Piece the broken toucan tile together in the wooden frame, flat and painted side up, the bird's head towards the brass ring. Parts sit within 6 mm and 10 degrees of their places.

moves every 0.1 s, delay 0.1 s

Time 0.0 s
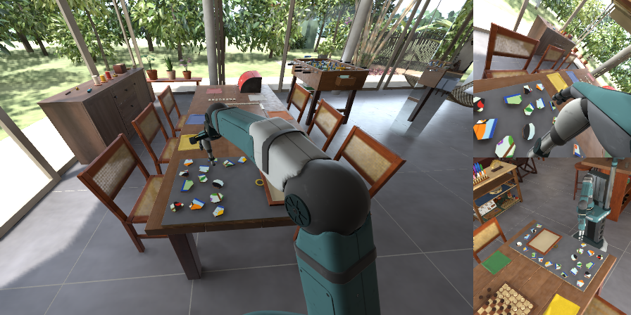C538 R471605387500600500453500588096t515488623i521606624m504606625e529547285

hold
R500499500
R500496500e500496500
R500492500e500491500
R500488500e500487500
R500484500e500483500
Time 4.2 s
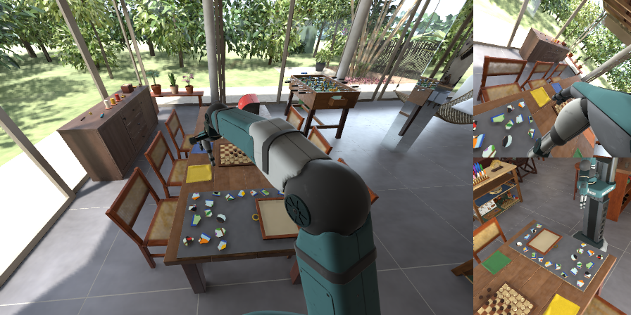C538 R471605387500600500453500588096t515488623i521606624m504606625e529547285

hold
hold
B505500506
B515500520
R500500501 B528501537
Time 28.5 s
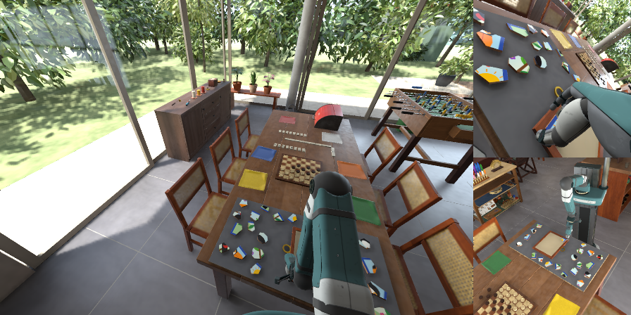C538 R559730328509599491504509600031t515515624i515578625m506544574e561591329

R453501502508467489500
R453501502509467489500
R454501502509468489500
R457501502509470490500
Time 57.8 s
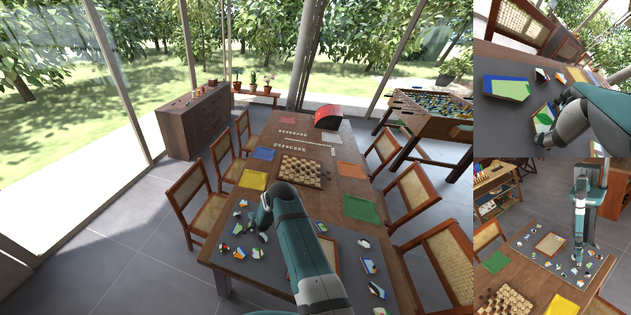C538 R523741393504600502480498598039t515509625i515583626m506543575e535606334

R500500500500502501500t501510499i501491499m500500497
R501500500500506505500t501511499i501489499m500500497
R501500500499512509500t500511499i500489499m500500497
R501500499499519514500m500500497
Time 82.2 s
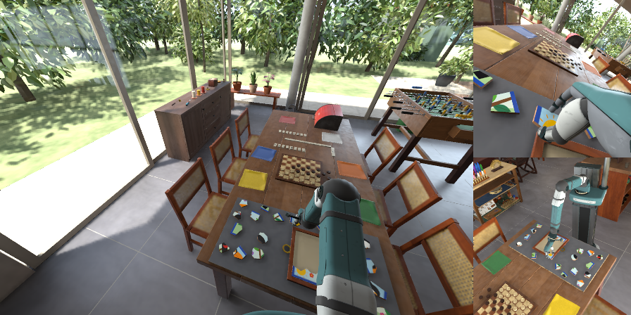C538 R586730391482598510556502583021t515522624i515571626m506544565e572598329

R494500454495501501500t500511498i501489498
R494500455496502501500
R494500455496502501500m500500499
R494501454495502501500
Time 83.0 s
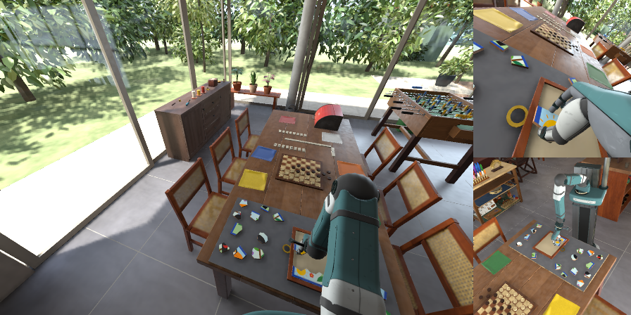C538 R581730351479598499559513579021t515522624i515570626m506545563e576587323

R496508469497502501500
R498513479498502501500
R499510489
hold
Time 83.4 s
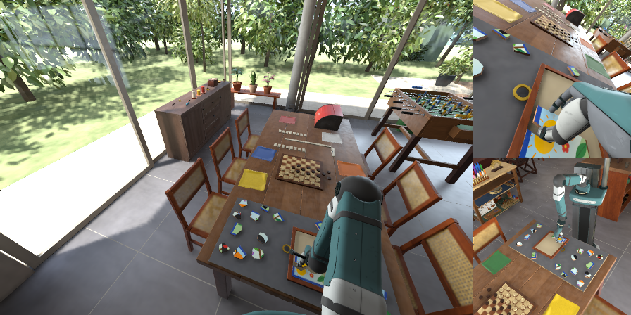C538 R580733340478597496562517577021t515522624i515570626m506545563e579589323

R500500499499500500500
hold
hold
hold
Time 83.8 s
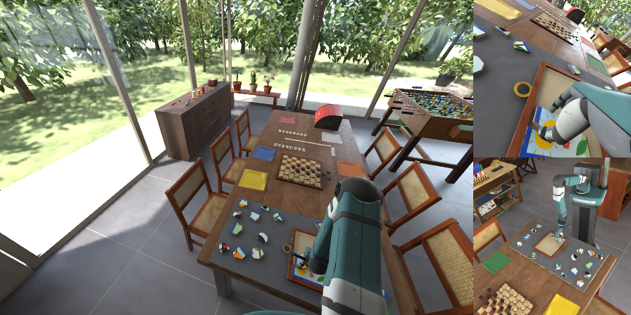C538 R580734339478597496561518577021t515522624i515570626m506545563e579590323

hold
R499502502500497499500
R498505503499495498500
R499507503499496499500
R499508501t500508498i502492498
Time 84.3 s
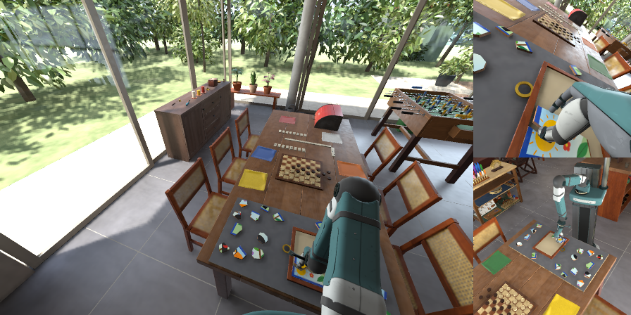C538 R579735340479598494559517579021t515522624i515570626m506545563e579591324

R500507500t500503500i501497500
R500505500t500499500i500501500
Rt500497500i499503500
R500500499t500495500i499505500
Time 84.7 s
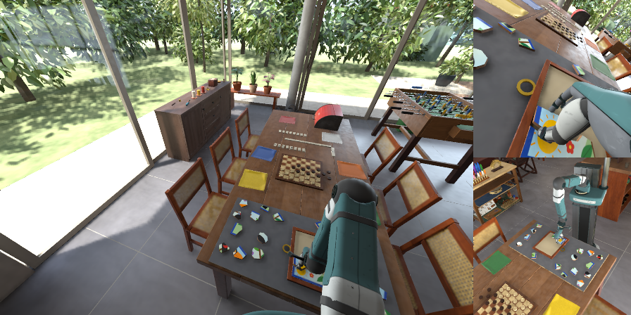C538 R579738340480598493558517580023t515521624i515571626m506545563e579594325

Rt500493500i500508500m500499505
Rt500496500i500505500m500499506
R502499499499501501500m500500506
R503498497497503502500i501500500m500500506
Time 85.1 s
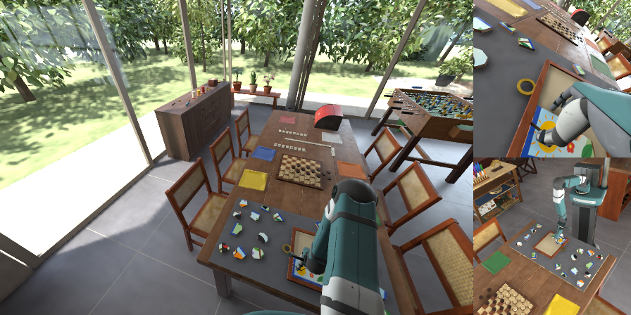C538 R579738340480598494558517580032t515515624i515579626m506544567e579594325

R500499495m500500505
R497499495
R496500495500499500500m500500502
R497500496
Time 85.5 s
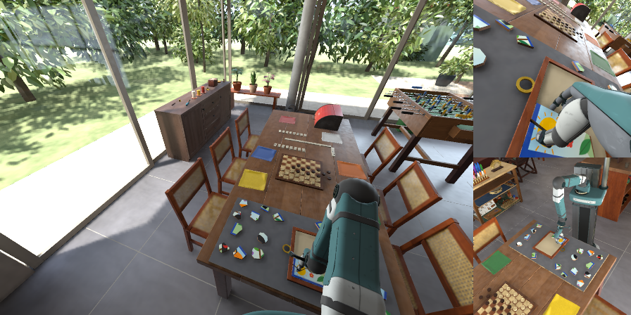C538 R579737338477597492560521578032t515515624i515579626m506544573e580593324

R498500497
hold
hold
Ri499499499
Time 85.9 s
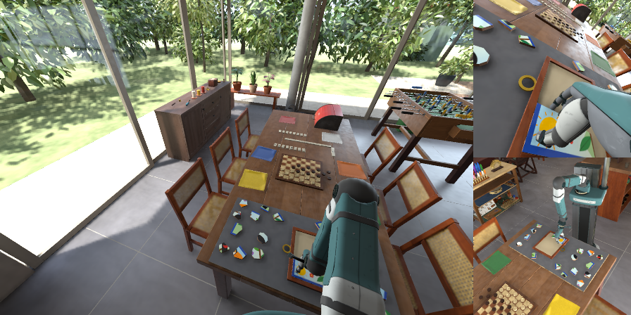C538 R578737337478597491559520578032t515515624i515579626m506544574e579593324

hold
R500497500
R501489502i500498500
R505483505501502500500t500497500i500502500
R512484511503505500500
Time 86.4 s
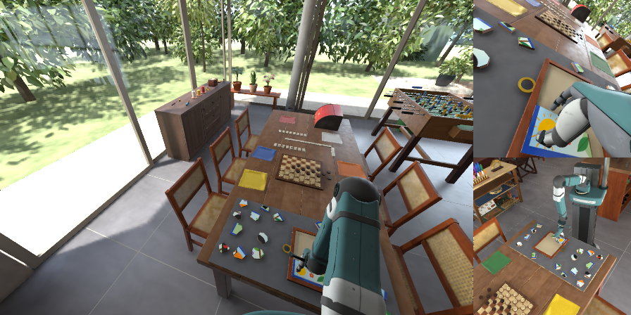C538 R579734338478597492559520578032t515514624i515578625m506544574e579591324

R521490518506510501500
R531495529509515502500i501502500
R539499535512518502500
R542500538514518502500
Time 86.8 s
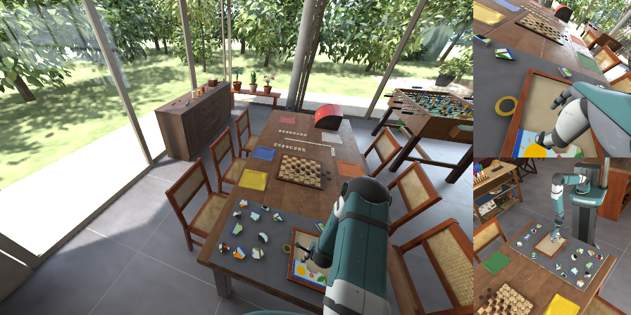C538 R589730348475597505571514569036t514512624i515581625m506544574e582588321

R543501537514517502500t501500500
R542501537514516502500
R542501537515516502500
R543501537516515502500
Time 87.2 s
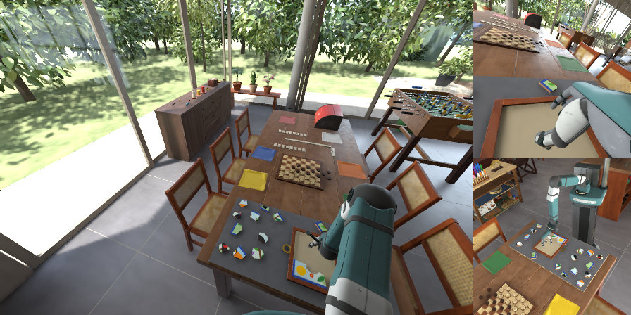C538 R606731365476592531586505551036t515512624i515582625m506544574e588594320

R542501537515514502500
R539501535514512502500
R535502530513511502500
R527505523511508502500
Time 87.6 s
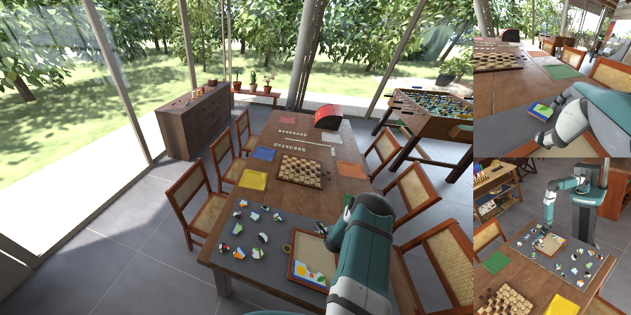C538 R623731381481583553594500534036t515512624i516582625m506544574e593603321

R518507515507505501500
R509505507504503500500
R504502501
hold
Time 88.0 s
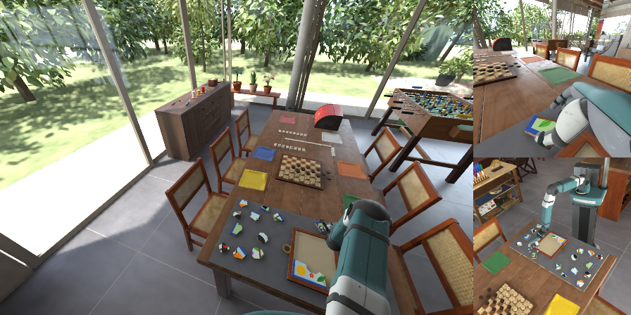C538 R629733387484577562596499527036t515512624i516582625m506544574e595611321

hold
R498509507500499500500
R496518514
R497520511500499500500
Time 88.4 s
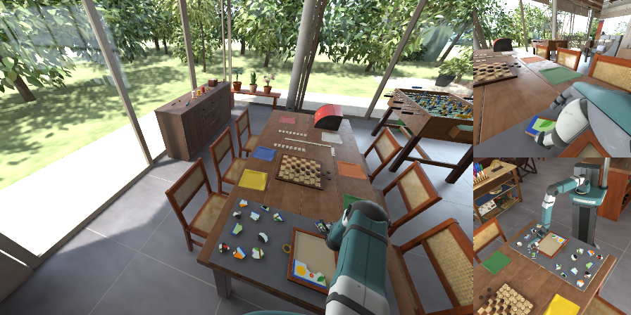C538 R629735389483577562596499528036t515512624i516582625m506544574e595613322

R499515504i500499500
R500510499500500500500t500505500i500495500m500500499
R500507499m500499500
R500504500i500495500
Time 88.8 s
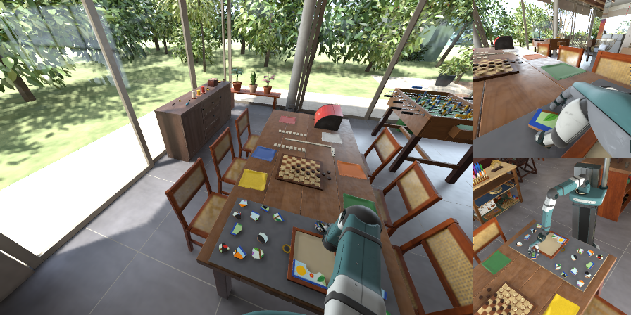C538 R628741391483577562596499529033t515514624i516579625m506544574e594620323

Rt500504500i500496500m500500501
Ri500496500
Rt500504500i500496500
Rt499500500i500501500
Rt500504500i500498500m500500499
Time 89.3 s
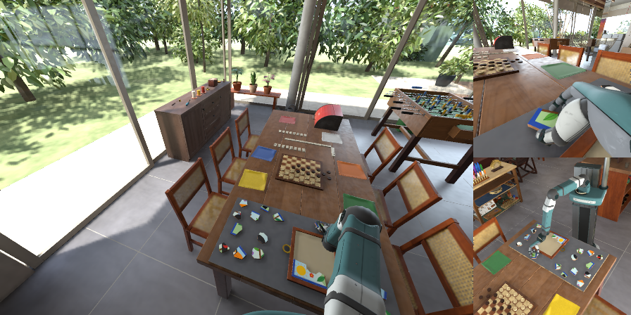C538 R628741391482577561596499529028t516517625i515575625m506544574e594621323

Rt500508499i500494499m500500497
R501500500499499499500t500511498i501490498
R501500501493495497500m500500497
R501499503486490495500t500511498i501490498m500500497
R500498504480483491500i501490499m500500497
R500497505476476487500m500500497
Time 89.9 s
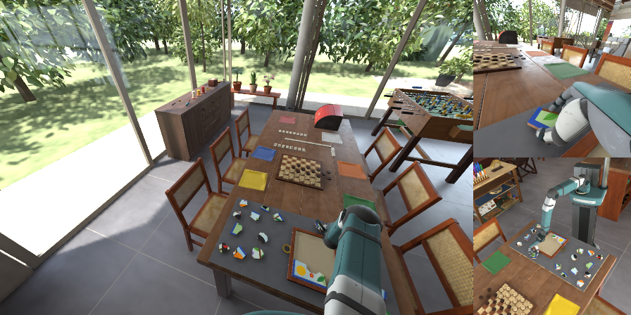C538 R628742391481583552593498536025t517518624i515573625m506544570e594619323

R499498505477473485500t498510499m500500497
R499499504480472485500
R498499504483471484500m500500497
R497500503485470482500t498507499i501493499m500500497
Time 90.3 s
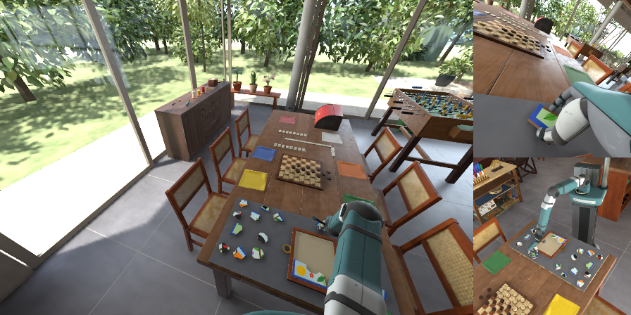C538 R628741392488598517573498568025t517519624i515573625m506544567e592615323

R496500503488470481500t498504499i500495499m500501498
R495500502490470480500m500501500
R495501501492470478500m500500502
R495501500494471477500t500506499
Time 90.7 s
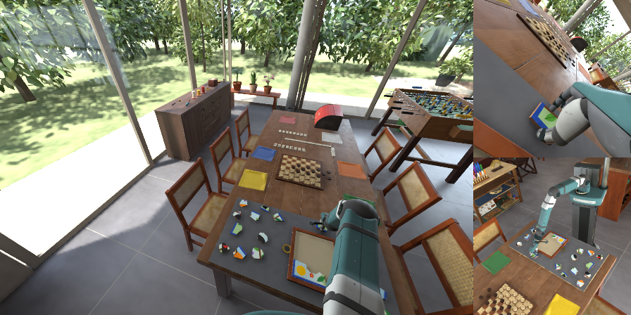C538 R628741392512599498536498593026t515518624i515574625m506544564e590615325

R495502499496472475500t500507499i501493499
R495503498499473473500t500508499i501492499m500501499
R496503497501478474500t500509499i501491499m500501498
R497502498502484479500t500507499i501493499
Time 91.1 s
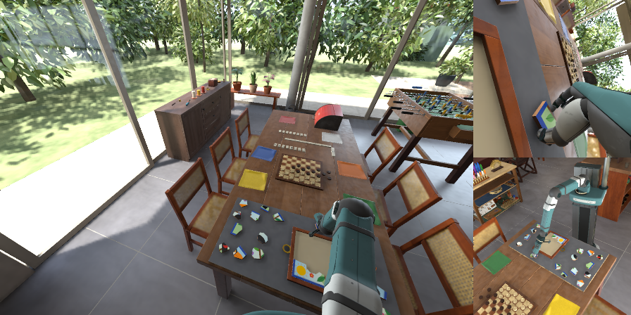C538 R627741392547588504495498600026t515518624i515573625m506544566e588616326

R498501499501491487500t500502500i500498500m500499500
Rt500499500i500501500m500499502
Rt500496500i500503500
R500500500500500500500t500495500i500505500m500500501
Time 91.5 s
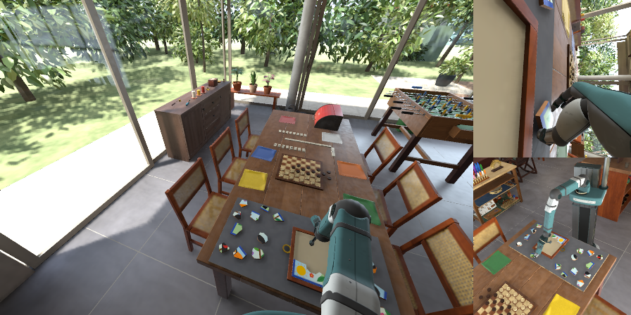C538 R627741392563577514479499598027t515518624i515575626m506544565e587618327

Rt500495500i500506500m500500504
Rt500497500i500504500m500500506
Rm500500506
Rm500500504
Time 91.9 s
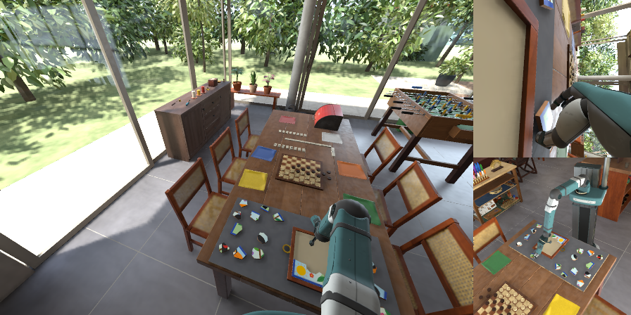C538 R627741392563577515479499598035t515512624i515580625m506544569e587618327

R500499500
R500497500t500495500i500506500m500500501
R500489500501502502500t500491500i500510500m500500501
R501483500503505505500
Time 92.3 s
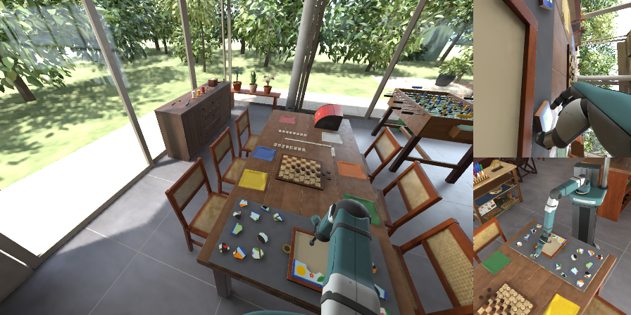C538 R627741392563577515479499598037t514511624i515582626m506544573e587617326

R502486500506511512500
R503494499509518519500
R505497500512525526500
R506498499515530531500
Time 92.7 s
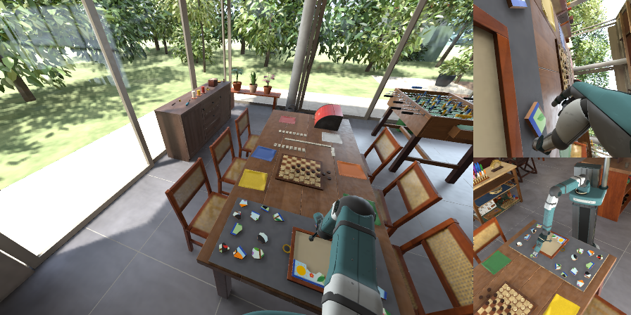C538 R627736392551585512495489599049t515503624i515590625m506544574e588612326

R506498498517532532500
R505498497517532532500
R506497496517533532500
R506495496517533532500
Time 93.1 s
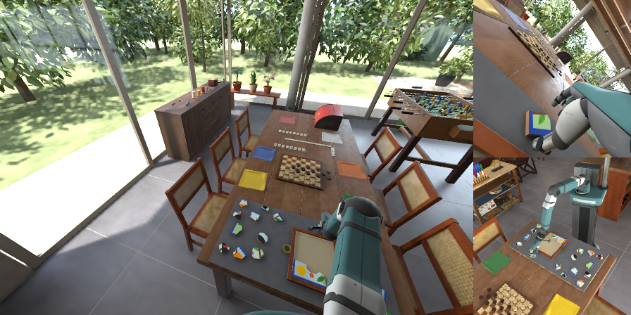C538 R628736391515597519547477585049t515503624i515591625m506544574e591611324

R504494496517531529500
R504494496515528526500
R503496496512522521500
R502497497508516514500
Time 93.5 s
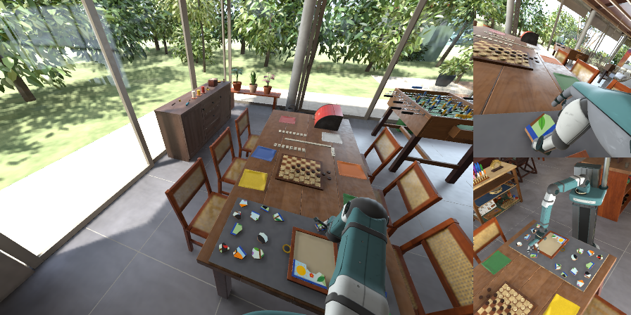C538 R629733391487590541586490550049t515503624i515591625m506544574e593610322

R501499498504508507500
hold
hold
R500500500500500500500
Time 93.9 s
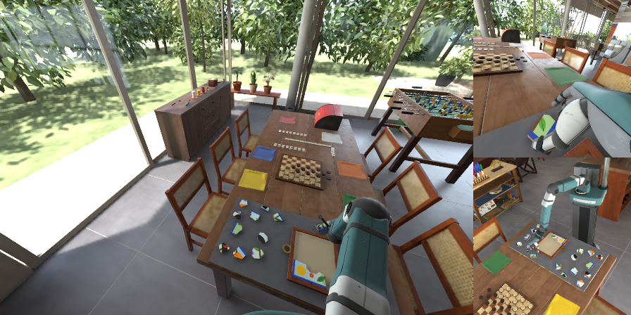C538 R629733390482584550593499537049t515503624i515591625m506544574e594609321

hold
R499501501
R498509506501500500500
R497517510502500501500
R498519508
R499516503t500503500i500497500
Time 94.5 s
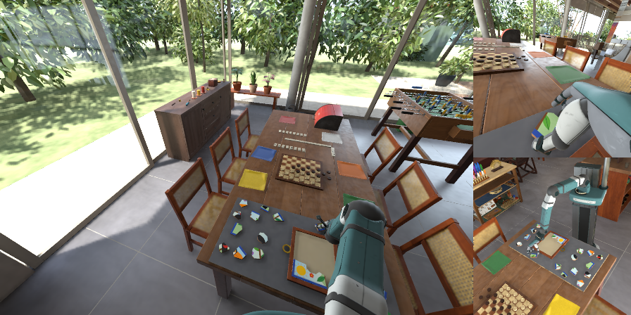C538 R628737393481583552593499537049t515503624i515591625m506544574e593614322

R500511500t501505500
R500506500t500505500i500496500
R500503500t500505500i500495500
Rt500505500
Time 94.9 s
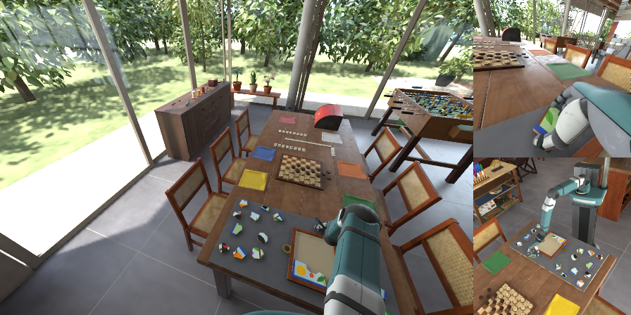C538 R628741393481583552593499537043t515508624i515587625m506544574e593619323

Ri500495500
Rt500500501i501500500
Rt500504500i500496500
Rt500508500i500492500m500500497
Rt500511499i500489499
Rm500500497
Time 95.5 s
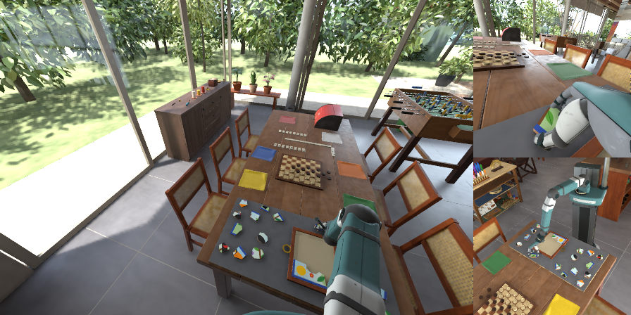C538 R628741393481583552593499537039t515510625i515583626m506544572e593619323

R501500501495496497500t500512499i501490499m500500497
R501499502489490495500m500500497
R501499503485485491500m500500497
R500499504483480489500m500500497
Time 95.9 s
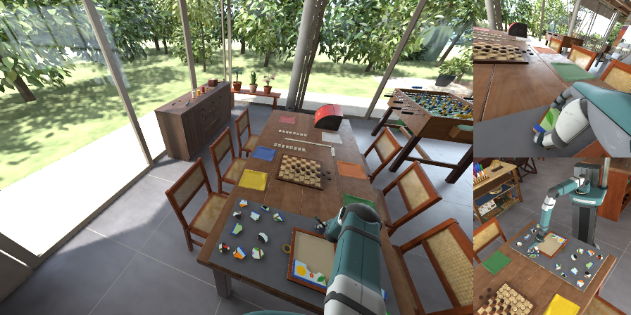C538 R628741394481589541589498545038t516510624i515582625m506544569e593618323

R499499504482477488500
R498499503484477488500t497511499m500500497
R498499502488480489500
R499499502492484491500t498508500i501492500
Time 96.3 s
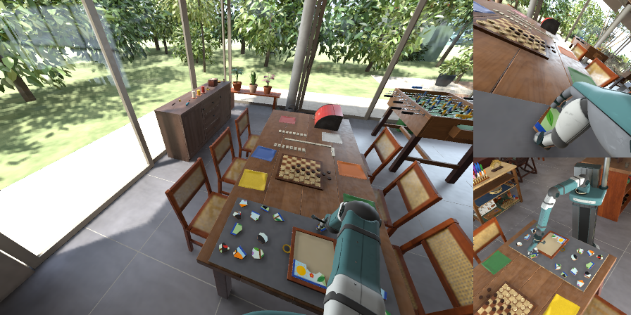C538 R628741394489598513570499571038t516511624i515583625m506544565e592616324

R499499502496491494500t500502500i500497500m500500501
Rt502499500i500501500
Rt502497500i500503500
R500500500500500500500t501495500i500505500m500500501
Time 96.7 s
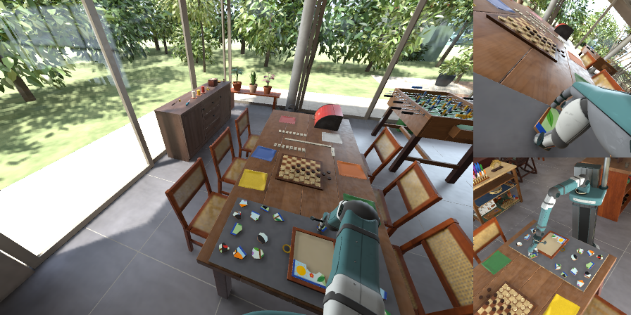C538 R628741394494600507561498579040t516509624i515584625m506544565e591616324

Rt500493500i500507500m500500504
Rt499496500i500504500m500500506
Rm500500506
Rt499500500m500500504
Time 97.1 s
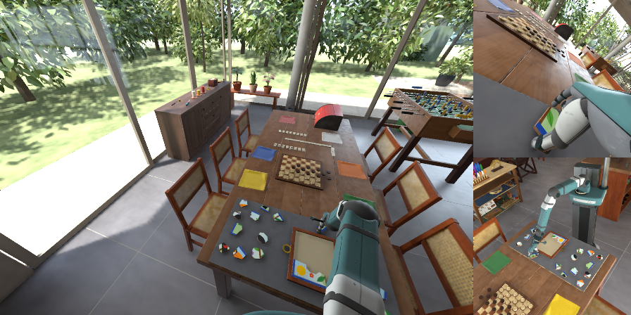C538 R628741394494600507561498579049t516503624i515590625m506544570e591616324

R500499500
R500496500t499500500i500501500m500500502
R501489499501503501500
R502483497503506503500
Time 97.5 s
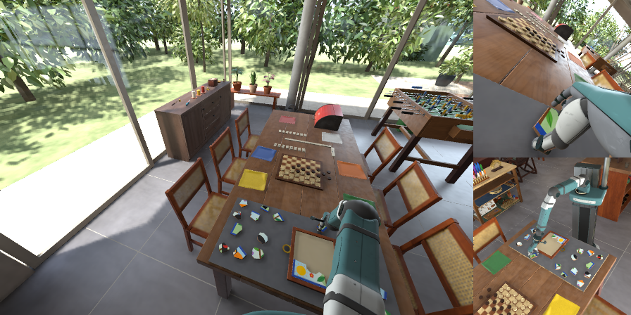C538 R628740394494600507561498579049t515503624i515590625m506544574e591615324

R505486493508514507500
R507492490512521511500
R507493490512521511500
R506490491510517509500
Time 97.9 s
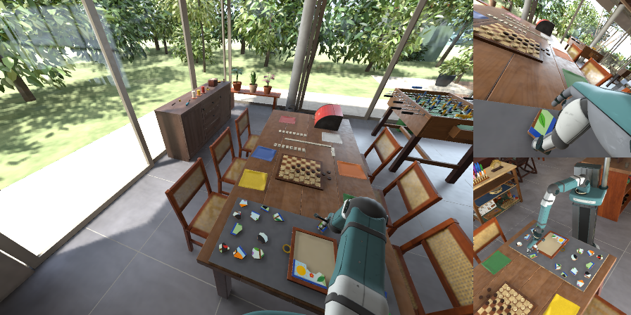C538 R629735392486596522578497563049t515503624i515591625m506544574e592610322

R503493495505509505500
R501497498502503502500
hold
hold
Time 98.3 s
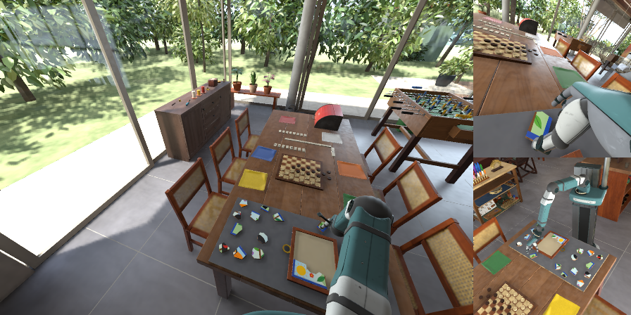C538 R630732390483594531585498553049t515503624i515591625m506544574e594607321

R499510503501501501500
R498518505503503502500
R498520504
R499515502i500499500
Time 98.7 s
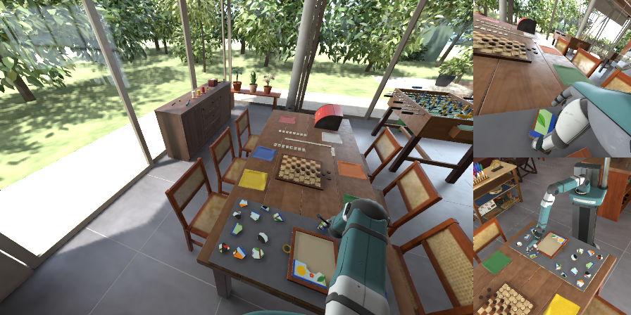C538 R630737391482593533586499551049t515503624i515591625m506544574e594611322

R499511500t500505500i500495500m500500499
R500507500m499500500
Rt500505500i500495500
Rt500504500i500495500
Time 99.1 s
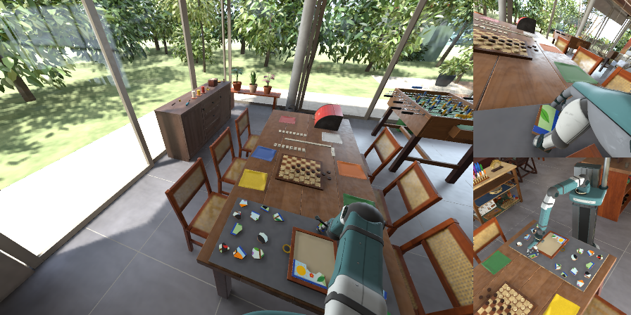C538 R630741392482592534586499551044t515507624i515586625m506544574e594616322

Rt500504500i500495500
Rt500504500i500499500m501500500
Rt500502500i500498500
Rt500506500i500494500m500500498
Rt500510500i501489500m500500497
R500500500500499499500t500511500m500500497
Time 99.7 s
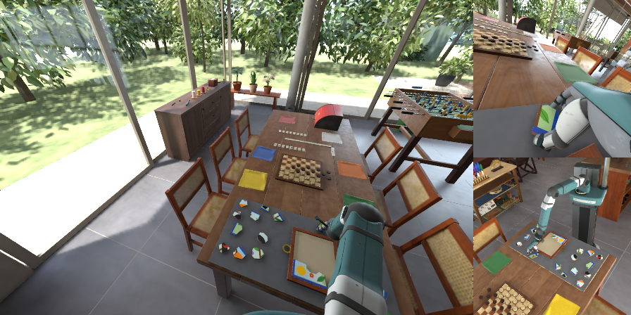C538 R630741392482592533586499551040t515508624i515583625m506544574e594616323

R500500501496494497500t500512499i501489499m500500497
R500500502490487493500m500500497
R499499503486479489500m500500497
R498499504484474485500m500500497
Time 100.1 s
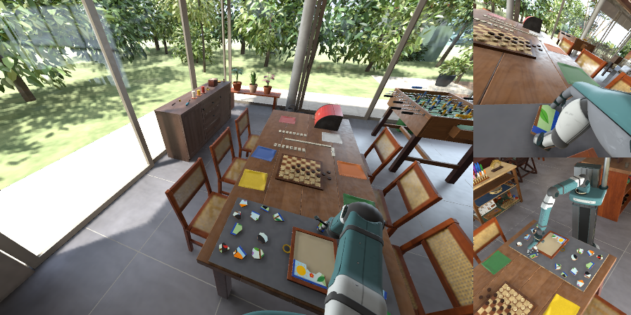C538 R630741392484595526581498558039t516509624i515582626m506544570e594616323

R498500504485471483500
R497500503487470482500m500500497
R496500502489470480500
R495501501491470479500m500500497
